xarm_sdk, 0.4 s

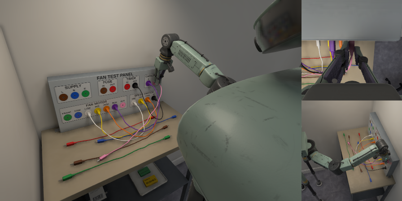R 840 -247 209, 30 1 -95, 2 -100 0, 12. Base. Camera 121 272 529, 74 -49 -46, -52 -85 7
arm.set_servo_cartesian([840.0, -246.6, 208.9, -179.9, -17.3, 1.0])
arm.set_gripper_position(86)
base.move(0.0, 0.0, 0.0)

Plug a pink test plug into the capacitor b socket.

arm.set_servo_cartesian([839.3, -245.4, 208.9, -179.9, -17.3, 1.5])
arm.set_gripper_position(193)
base.move(0.1, 0.0, 0.0)
